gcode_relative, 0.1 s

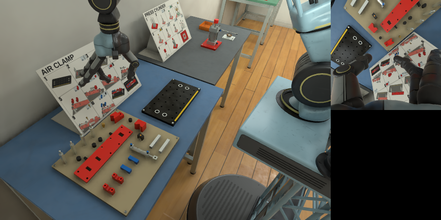R 641 258 1087, -1 0 -100, 62 79 -1, 59, tips 0 -51 176, 30 119 162, 0 32 178, -30 119 162. Camera 109 683 1547, 42 -60 -68, -79 -61 5

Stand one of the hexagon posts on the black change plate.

G91 G1 X-0.4 Y13.7 Z-4.6 A-0.1 B0.2 C-2.5 S40.3
M100 (thumb) 0.0 2.6 0.0
M100 (middle) 0.0 -2.6 0.0
